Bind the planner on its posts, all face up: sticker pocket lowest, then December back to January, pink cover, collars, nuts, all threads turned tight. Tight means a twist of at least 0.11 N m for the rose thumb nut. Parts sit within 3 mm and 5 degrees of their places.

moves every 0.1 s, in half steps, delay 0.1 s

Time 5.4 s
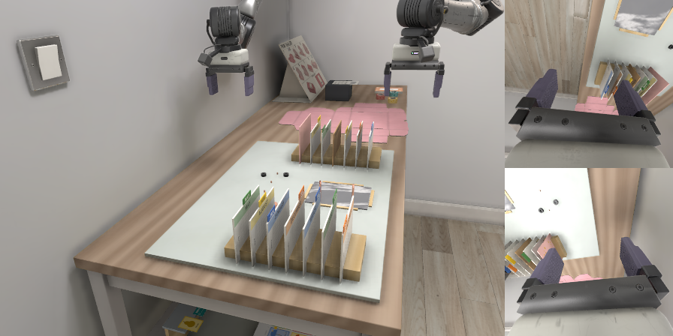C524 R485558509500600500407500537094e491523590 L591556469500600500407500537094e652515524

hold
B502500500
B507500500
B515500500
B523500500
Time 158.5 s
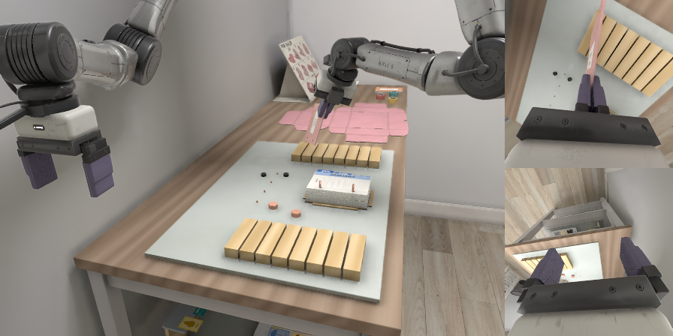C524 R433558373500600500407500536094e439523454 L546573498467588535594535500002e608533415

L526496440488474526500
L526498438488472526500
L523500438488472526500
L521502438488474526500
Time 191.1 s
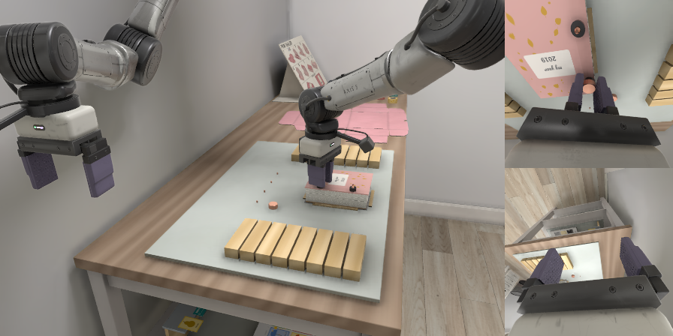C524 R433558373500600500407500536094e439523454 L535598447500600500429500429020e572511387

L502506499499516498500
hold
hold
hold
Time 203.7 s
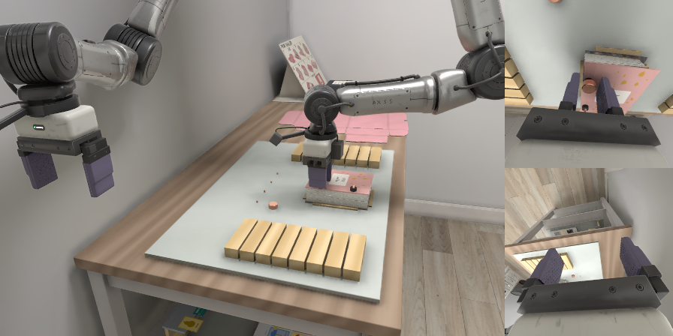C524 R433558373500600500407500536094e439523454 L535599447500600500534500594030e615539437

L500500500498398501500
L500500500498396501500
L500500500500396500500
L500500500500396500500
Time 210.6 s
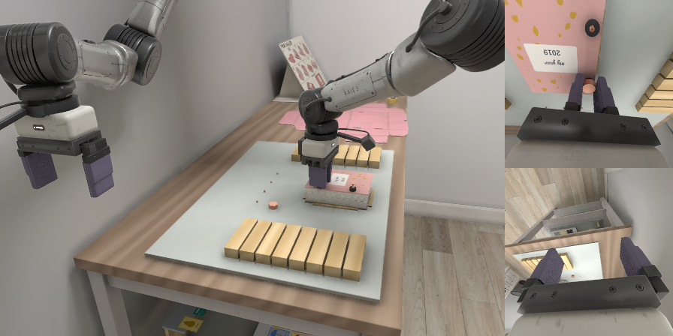C524 R433558373500600500407500536094e439523454 L535599447500600500441500419020e572511387

L500504500499546498500
hold
hold
L499502503
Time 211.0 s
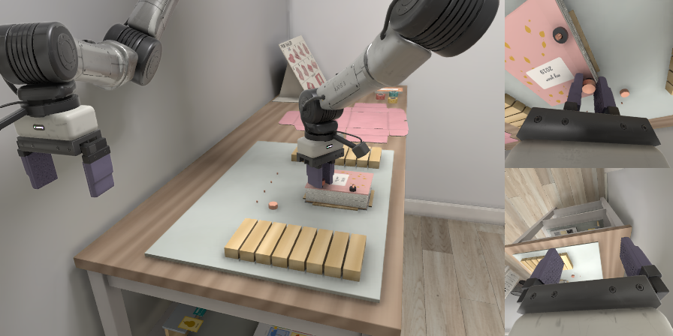C524 R433558374500600500407500536094e439523454 L535599447501600500416500446022e563506386

hold
hold
hold
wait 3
L499500503
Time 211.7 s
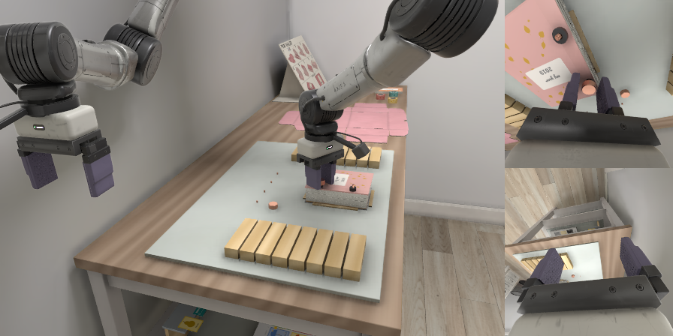C524 R433558373500600500407500536094e439523454 L535599447501600500416500446030e563507386

hold
hold
hold
L500500500500468500500e535516503
L500500500500436500500
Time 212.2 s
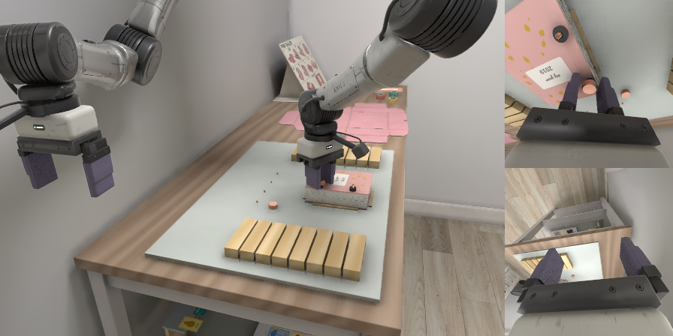C524 R433558373500600500407500536094e439523454 L535599448501600500416500446030e563507386

L504500498498414501500
L500500500498400501500
L500500500501396502500
L500500500499396503500
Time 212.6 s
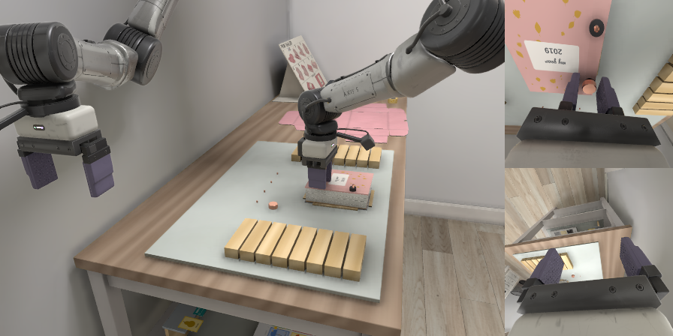C524 R433558373500600500407500536094e439522454 L535599448501600500463500407030e577515389

L500500500498394501500
L501500502500394500500
L500502500500394500500
L500500500498396501500
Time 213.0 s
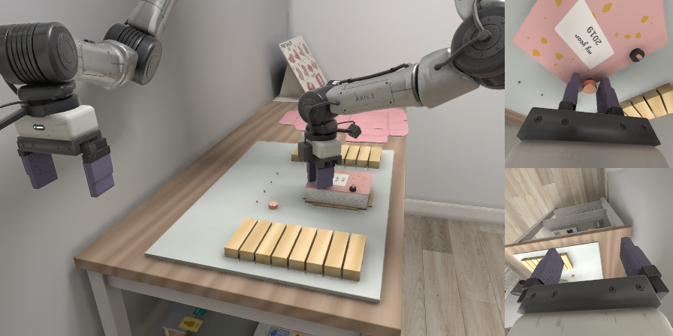C524 R433558374500600500407500536094e439522454 L535599448500600500541500409030e592523398

L500500500498396501500
L500500500498394501500
L500500500500394500500
L500500500500396500500
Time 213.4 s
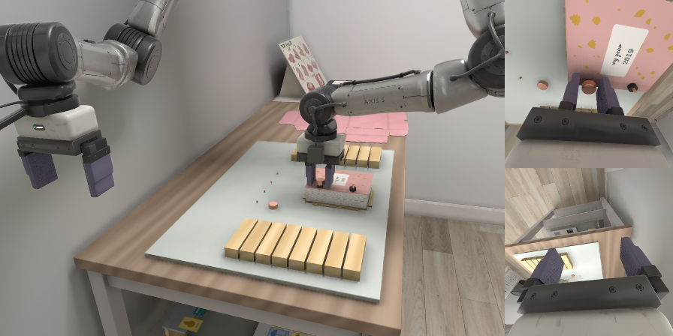C524 R433558373500600500407500536094e439522454 L535599447500600499594499466030e603530409

L500500500498396501500
L500500500498394501500
L500500500498394501500
L500500500498396501500
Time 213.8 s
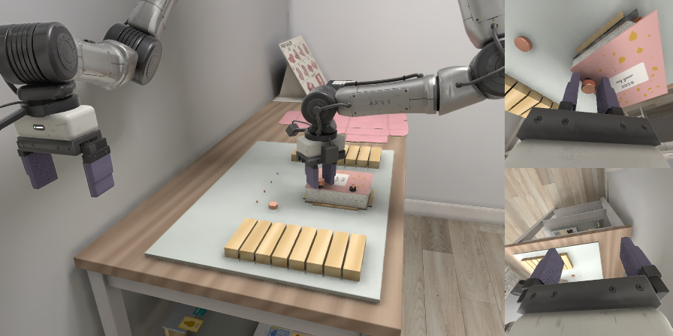C524 R433558373500600500407500536094e439522454 L535599447501600500589500545030e611535423

L498500501498396501500
L498500501501394502500
L500500500500396500500
L502500499498396501500
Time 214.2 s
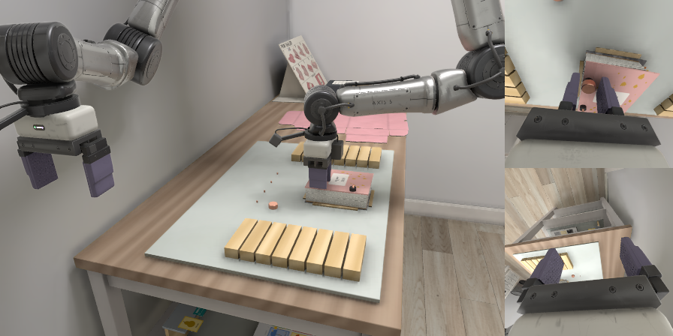C524 R433558373500600500407500536094e439522454 L535599447500600500530500595030e615539439

L498500501498394501500
L498500501500394500500
L500500500500396500500
L500500500498396501500
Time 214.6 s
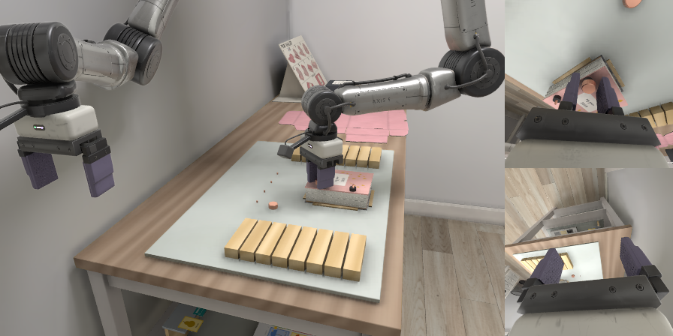C524 R433558373500600500407500536094e439522454 L535599447500600500452500588030e615541457

L500500500498396501500
L498500501500394500500
L498498501500394500500
L500498500497396499500
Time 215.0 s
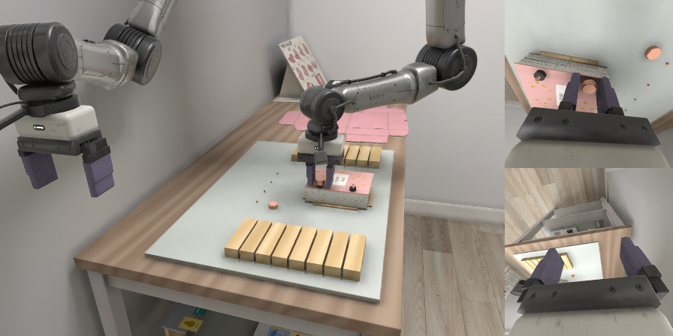C524 R433558374500600500407500536094e439522454 L535599447500600500407500536030e610541477

L500500500497396499500e450482580
L498500501498396501500
L498500501498396501500
L498500501500394500500e430472570
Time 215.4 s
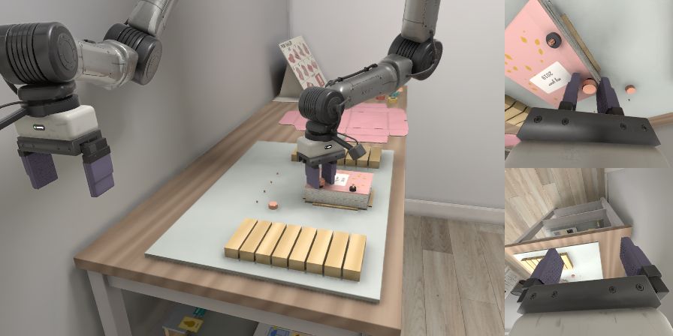C524 R433558373500600500407500536094e439522454 L535599447500600500414500449030e599537496

L500500500500396500500e455482540
L501498497498396501500e491496509
L501498497498394501500e502500499
L500500500500396500493e498498501
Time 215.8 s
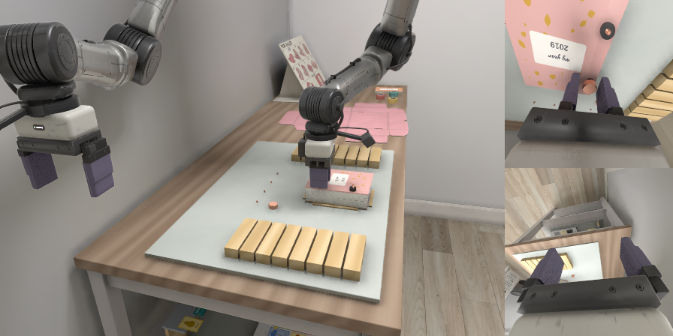C524 R433558374500600500407500536094e439523454 L535599447500600500477500403030e590533505

L498500501500408500500e495498503
L500500500500426500500e502502499
L500500500500458500493e505502496
L500500500500486500493
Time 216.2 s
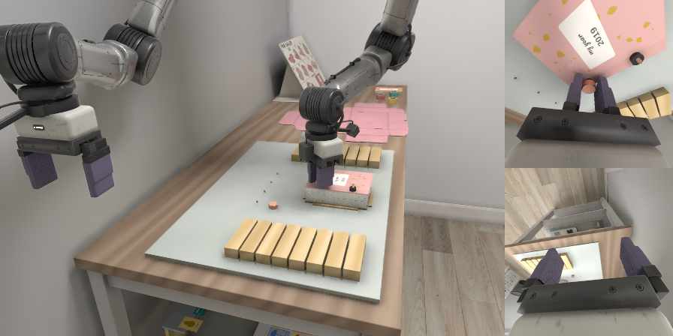C524 R433558373500600500407500536094e439523454 L535599447500600500544500410023e589533505

hold
hold
L500500500500500500493
L500500500500500500504
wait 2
L500500500500530500500e510506493
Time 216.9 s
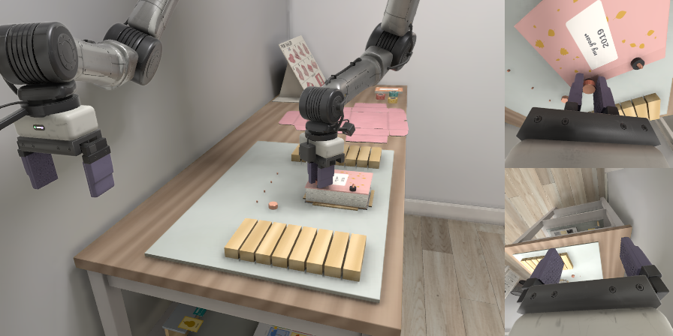C524 R433558373500600500407500536094e439522454 L535599447500600500550500413020e590533505

L499500498500562500500e522510482
L499502498500584500500
L500502500500598500500
L502502499500602500500e568526424
